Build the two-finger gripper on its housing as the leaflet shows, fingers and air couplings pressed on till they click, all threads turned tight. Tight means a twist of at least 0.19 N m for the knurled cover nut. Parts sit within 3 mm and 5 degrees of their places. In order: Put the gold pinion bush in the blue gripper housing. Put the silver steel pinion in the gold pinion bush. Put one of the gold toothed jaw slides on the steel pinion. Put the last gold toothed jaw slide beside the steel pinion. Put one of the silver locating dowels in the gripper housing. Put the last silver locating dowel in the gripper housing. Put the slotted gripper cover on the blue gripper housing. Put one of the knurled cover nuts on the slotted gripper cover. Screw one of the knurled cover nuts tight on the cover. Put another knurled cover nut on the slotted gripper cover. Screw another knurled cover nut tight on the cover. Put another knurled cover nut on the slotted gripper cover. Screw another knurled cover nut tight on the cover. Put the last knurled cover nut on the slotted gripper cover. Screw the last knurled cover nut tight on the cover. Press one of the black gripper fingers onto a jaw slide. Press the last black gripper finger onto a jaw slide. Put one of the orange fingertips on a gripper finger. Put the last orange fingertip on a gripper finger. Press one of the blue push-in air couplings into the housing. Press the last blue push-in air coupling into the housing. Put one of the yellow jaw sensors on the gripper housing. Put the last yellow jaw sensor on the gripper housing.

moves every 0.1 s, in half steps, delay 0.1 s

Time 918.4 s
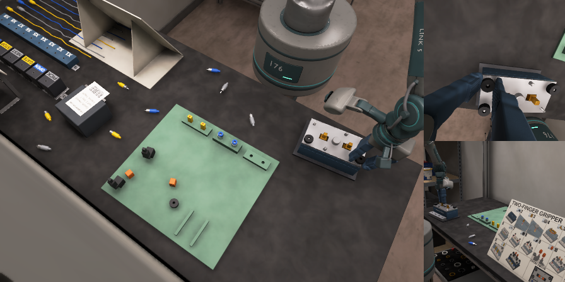C560 R595684343489599508420487558024e592556407

hold
hold
R504496507500548500500
R507496512500594500500
R511496511500618500500
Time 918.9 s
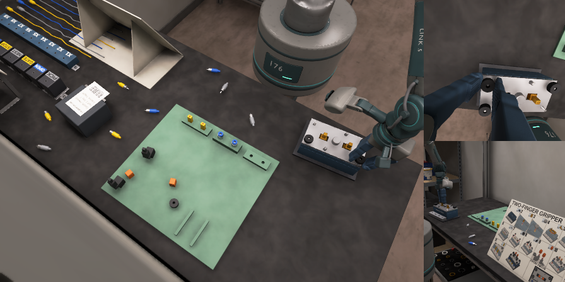C560 R595684343490599509427487567024e591556407

R512496510501618498500
R514496508501620498500
R514496504500620498500
R512496501502620498500
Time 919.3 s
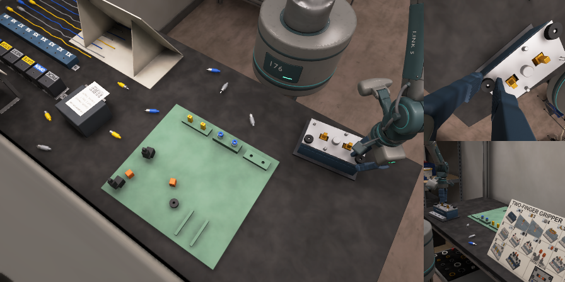C560 R598684344499599513500487599024e590556406

R512496499501618498500
R510496497501618497500
R509496495500620497500
R508496493501620498500
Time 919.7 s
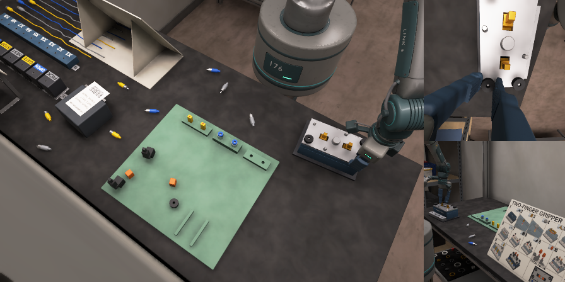C560 R600684343510599508574487566024e588555407

R504496493501620498500
R502496492501620498500
R498496492500620498500
R497496492500618498500
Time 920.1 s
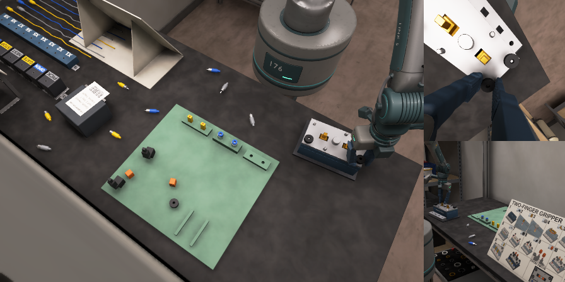C560 R601684340513599498599487489024e587553409

R493496494499618498500
R492496496499618498500
R490496499499616499500
R490496501498614499500
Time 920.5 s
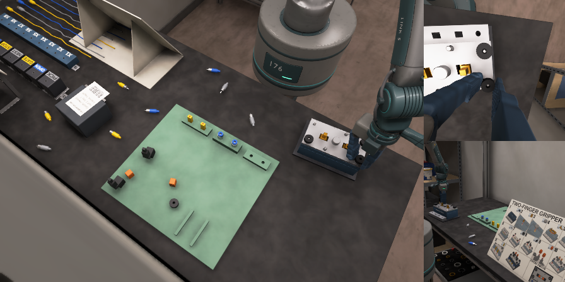C560 R600684338507599489558487420024e588552411

R489496502498614499500
R489496504498614500500
R488496506498614500500
R490496509498614500500
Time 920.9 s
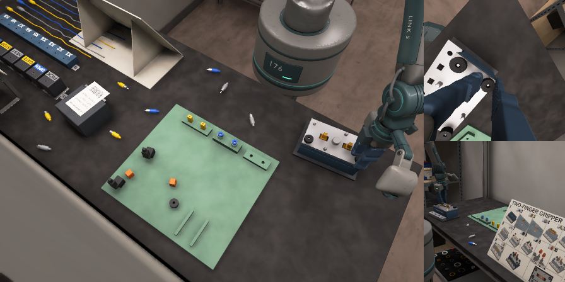C560 R597684337497599486482486403024e590552412

R490496511500616500510
R493496510500586500506
R498496509499540501500
hold
